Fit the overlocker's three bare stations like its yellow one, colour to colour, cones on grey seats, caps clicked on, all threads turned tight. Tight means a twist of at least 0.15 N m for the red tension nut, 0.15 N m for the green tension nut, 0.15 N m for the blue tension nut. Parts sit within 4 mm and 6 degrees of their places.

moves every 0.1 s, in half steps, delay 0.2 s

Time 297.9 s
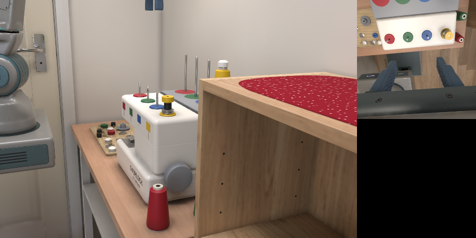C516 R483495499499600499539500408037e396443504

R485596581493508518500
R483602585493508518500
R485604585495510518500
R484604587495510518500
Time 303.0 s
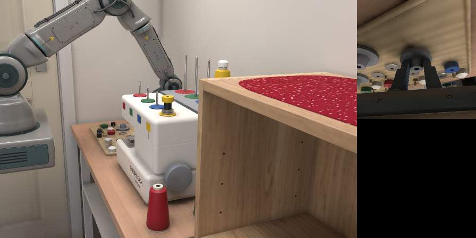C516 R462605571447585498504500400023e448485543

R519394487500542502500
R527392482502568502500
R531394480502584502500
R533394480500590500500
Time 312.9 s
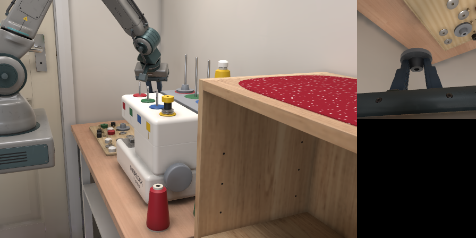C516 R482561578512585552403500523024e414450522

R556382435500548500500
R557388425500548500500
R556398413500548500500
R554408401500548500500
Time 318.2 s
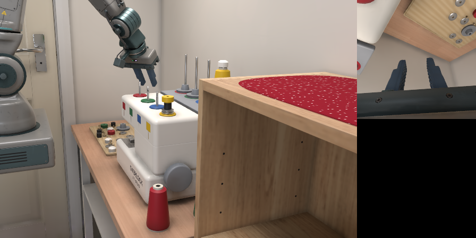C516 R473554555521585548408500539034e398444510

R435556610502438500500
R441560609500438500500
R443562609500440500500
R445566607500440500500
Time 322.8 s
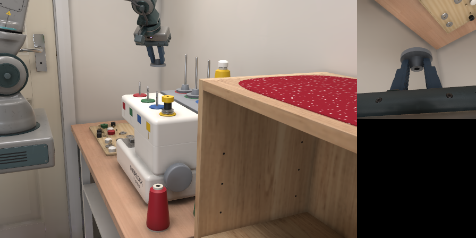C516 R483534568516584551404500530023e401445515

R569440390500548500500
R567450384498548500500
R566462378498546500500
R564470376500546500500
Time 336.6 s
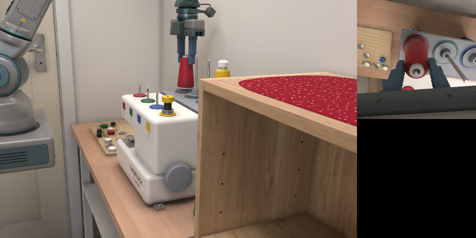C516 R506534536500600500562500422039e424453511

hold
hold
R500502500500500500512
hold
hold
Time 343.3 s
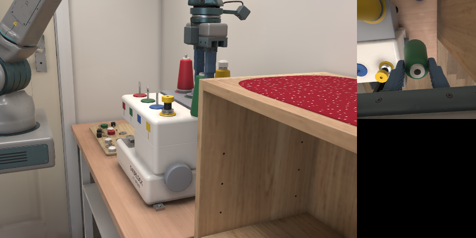C516 R513529459500600500540500408038e431458487

R478432619
R486432621
R498432622
R508432621
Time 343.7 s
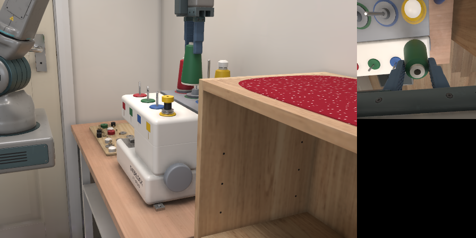C516 R509517479500600499540500408038e423453494

R517436617
R521442618
R519460605502500498500
R517490587
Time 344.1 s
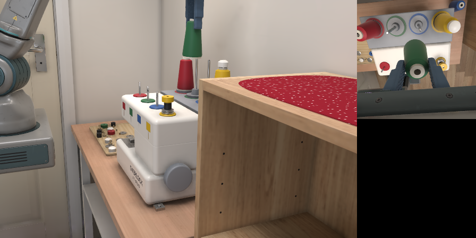C516 R511503506499600499540500408038e424453503

R510514557
R506524526
R502522506500500500500
hold
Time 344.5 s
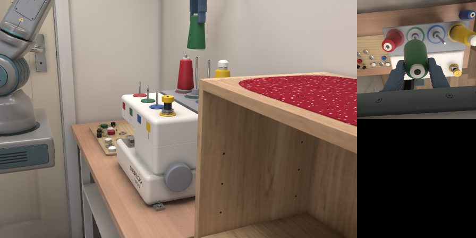C516 R513502519500600500540500408038e426454507

hold
hold
R502504500
R502508502
R502512502
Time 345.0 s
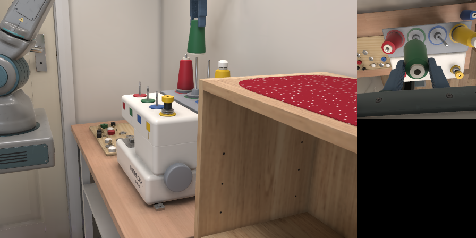C516 R513505519500600500540500408038e426454507

R500514502
R500526500
R500538500
R500552500
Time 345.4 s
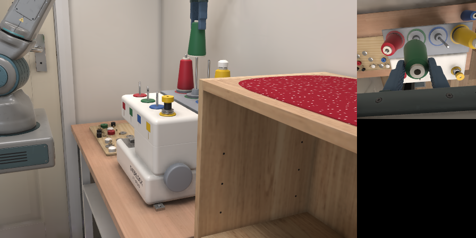C516 R513507519500600500540500408038e426454508

R500562500
R500568500
R500570500
R500570500
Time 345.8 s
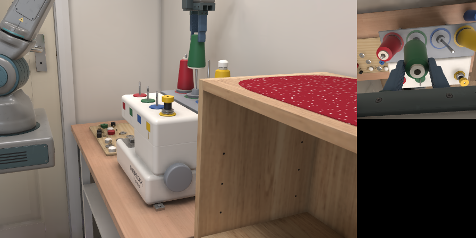C516 R513518519500600500540500408038e427454507

R498566500
R498550500
R498532500
R500514500
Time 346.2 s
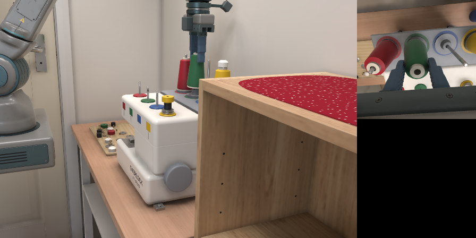C516 R513531519500600500540500408038e428455508

hold
hold
R500504502502500500513
hold
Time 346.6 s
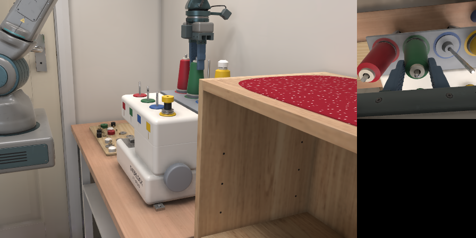C516 R513534519500600499540499408038e428455508

hold
hold
R500490500
R500476500
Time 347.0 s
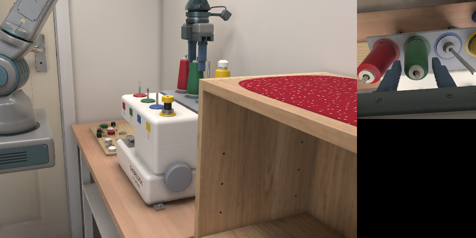C516 R513535519500600500540500408051e428455508

R506452496500500500512
R517428489
R544428471
R578454447500500498500
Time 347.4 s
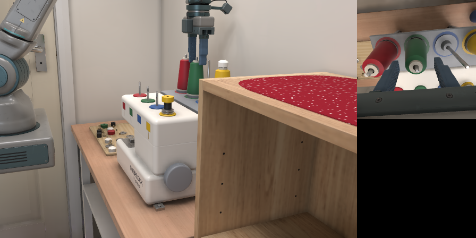C516 R514529519500600500540500408064e428455508

R597494420502500496500
R594524402502500494500
R577542389502500494500
R565552386502500494500
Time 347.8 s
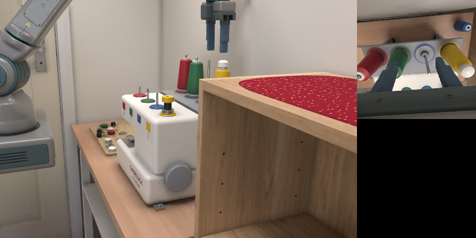C516 R529521508502600501540500408063e438462505

R555558383502500494500
R549562385500500494500
R543570388500500494500
R540584398500500494500
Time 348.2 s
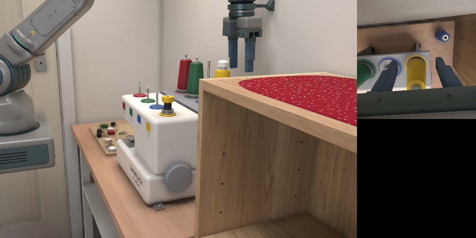C516 R542532485505600503540501408063e450474495

R533600414
R524616435500500496500
R517626459
R509630479
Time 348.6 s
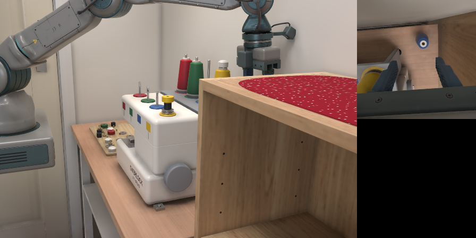C516 R550552465509600504540500408063e459489483

R504620492500500500500
R500602498
R498576500
R498550500
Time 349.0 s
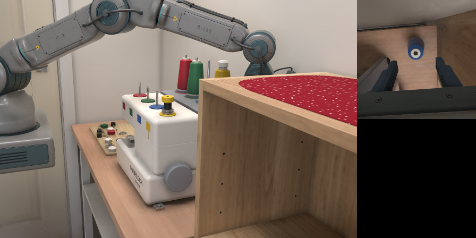C516 R551574462509600504540500408063e462496480

R500528502
hold
hold
hold
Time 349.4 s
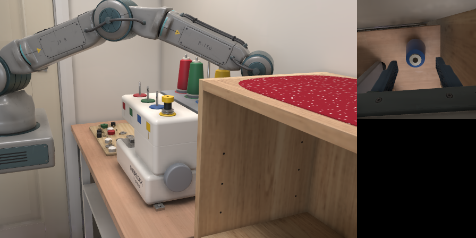C516 R551584462509600504540500408063e464500480

hold
R500508502500500500490
R502518504
R502536504
R502544502
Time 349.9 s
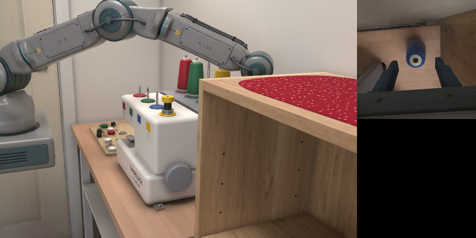C516 R551584462509600504540500408053e464500480

R498540500
R500526500
R500514500
R500506500
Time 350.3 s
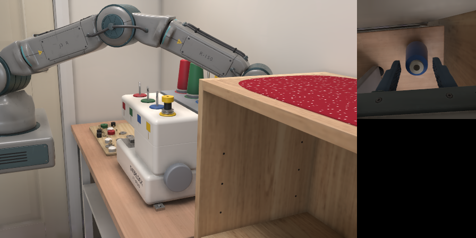C516 R551591463509600504540500408053e465503480

hold
hold
hold
R500500500500500500460
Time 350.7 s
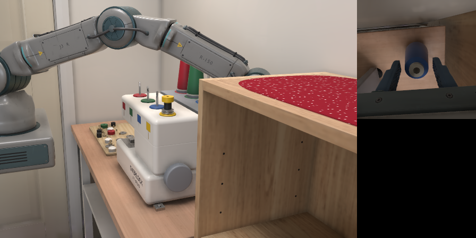C516 R551593463509600504540500408053e465504480

R500500500500500500460
R500500500500500500460
R500500500500500500490
R500498500500500500490
R500484500500500500490
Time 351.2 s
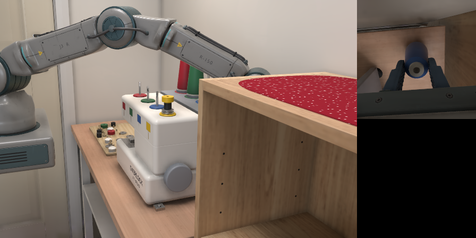C516 R551593463509600504540500408038e465504480

R500462500
R498428500
R496402500
R492386499
R486382499
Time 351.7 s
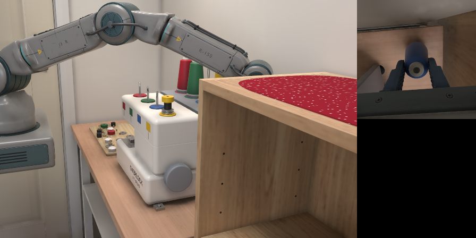C516 R551586463509600504540500408038e464501480

R478376501
R470368500
R462366500
R458368499
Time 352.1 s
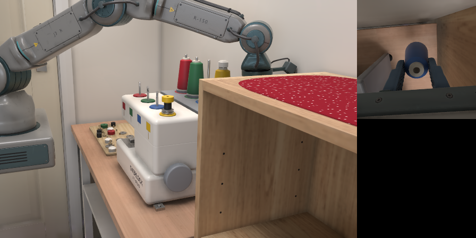C516 R548563462509599504540500408038e459490481

R454368499
R450368501
R450368505
R449370515
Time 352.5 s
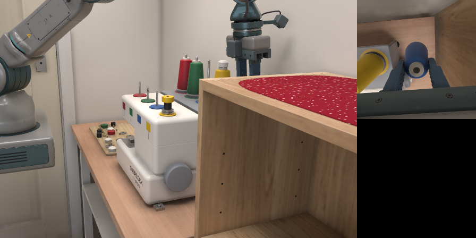C516 R540537462509599504540500408038e450477483

R452376533
R452386555
R459410586
R465436610
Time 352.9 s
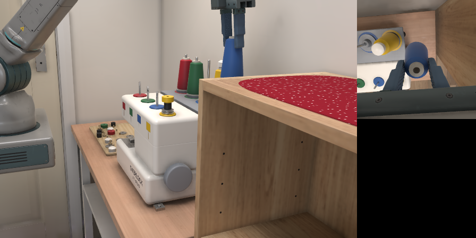C516 R530511465509599504540500408038e441467485

R476466627
R482490627
R487518605
R489534575
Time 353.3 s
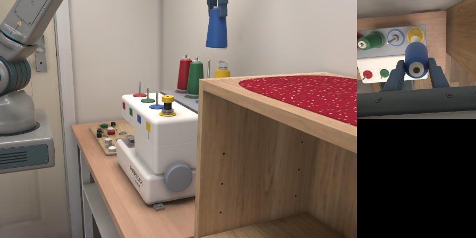C516 R523497485509600503540499408038e433459494

R495538540
R499530514e492496496
R500518502e497500492
hold
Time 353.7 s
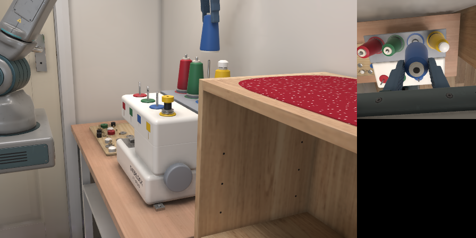C516 R521502501509600503540500408038e428455500

hold
hold
hold
R500502500
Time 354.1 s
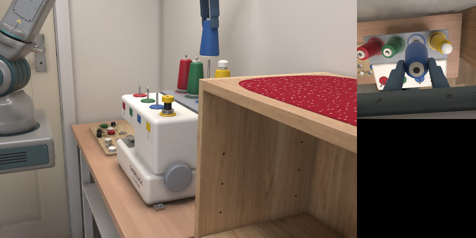C516 R521504502509600504540500408038e428455499

R500508500
R500512500
R500516500
R500524500
R500536500
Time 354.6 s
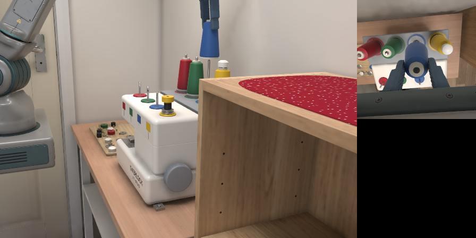C516 R521506502509600504540500408038e428455499

R500552500
R500562500
R500568500
R500570500
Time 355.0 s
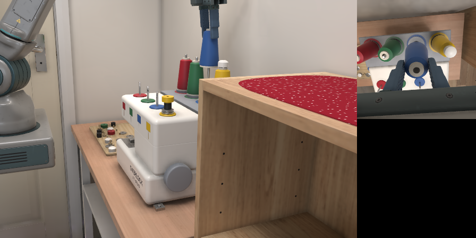C516 R521514502509600504540500408038e428455499

R500570500
R500566500
R498550500
R498534500
